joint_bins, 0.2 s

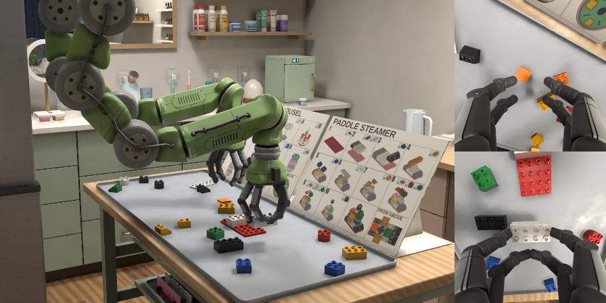R joints 15 -21 49 79 129 136 117, 424 -289 895, 0 -1 -100, 100 -6 0, 56, tips 18 -35 146, 18 38 146, -18 5 139, -18 -5 139. L joints -18 0 44 59 133 130 -95, 508 59 901, 0 0 -100, 42 -91 0, 43, tips 18 29 147, 18 -30 146, -18 -30 147, -18 30 147. Torso joints 794. Base. Camera -285 -1401 1348, 47 86 -21, 88 -48 0

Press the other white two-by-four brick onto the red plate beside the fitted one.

100 132 120 131 129 126 149 84 128 128 128 128 128 128 128 128 128 128 128 128 128 128 128 128 128 128 128 88 128 128 128 128 128 128 128 128 128 128 128 128 128 128 128 128
